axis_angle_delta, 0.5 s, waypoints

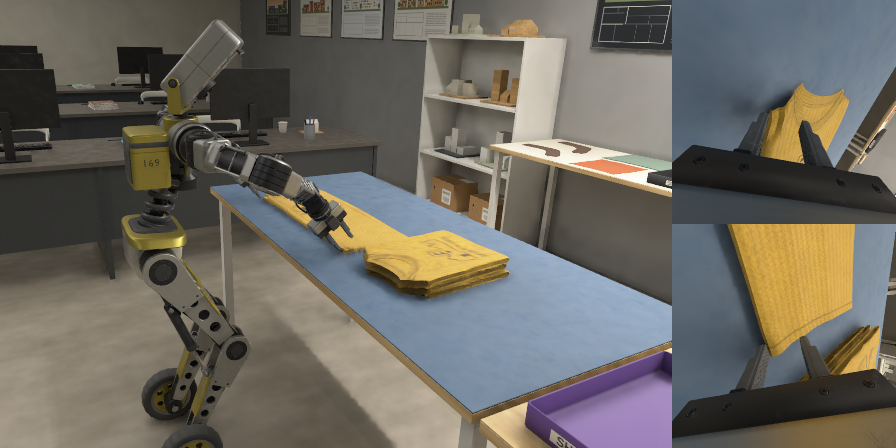R 448 -306 41, 61 3 -79, 79 4 61, 44. L 415 323 42, 61 2 -79, 79 4 61, 44. Base. Camera -315 -1735 646, 43 84 -32, 89 -45 3

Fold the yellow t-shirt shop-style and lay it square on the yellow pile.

right position: -1.6 -0.2 4.7; rotation: -0.04 1.00 0.00 13.0; gripper: 5.2
left position: -1.7 -0.1 4.7; rotation: -0.02 1.00 0.00 12.8; gripper: 5.3
base: 0.0 0.0 0.0
